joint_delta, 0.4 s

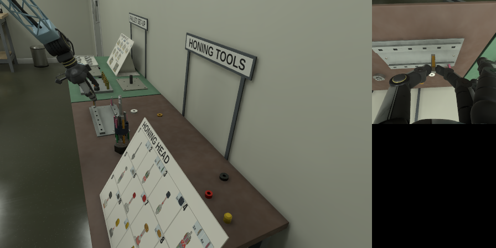R joints -19 31 -5 107 -35 29 -5, 775 104 116, 36 -23 -90, 64 76 7, 6, tips 0 -17 175, 30 107 170, 0 12 177, -30 108 170. Torso joints 436. Camera 15 -759 580, 80 36 -48, 45 -89 9

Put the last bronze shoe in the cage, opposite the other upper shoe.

R580458503497638610542494t500512495i500492504m500483492r500495503
